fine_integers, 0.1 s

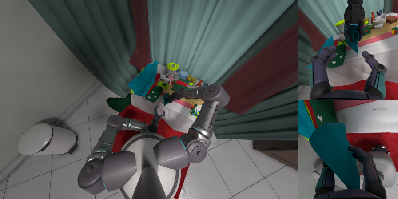R 366 -244 121, 29 27 -92, -67 -63 -39, 3, tips 0 -5 96, 8 5 97, -8 12 97. L 291 -168 157, 76 -62 -19, -62 -62 -47, 49, tips 0 32 96, 8 -28 97, -8 -28 97. Camera 43 -16 824, 46 -12 -88, -25 -97 0
36587,-24438,12067,-25391,10959,-2259,287,0,-522,9606,760,547,9738,-760,1243,9657,29115,-16760,15653,19382,-13018,19254,4885,0,3244,9646,760,-2770,9707,-760,-2770,9707

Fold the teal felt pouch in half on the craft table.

36592,-21483,12154,-24812,10215,-2538,0,0,-301,9593,760,228,9653,-760,1240,9622,29119,-16754,15651,19383,-13017,19253,4182,0,2990,9646,760,-2403,9707,-760,-2403,9707
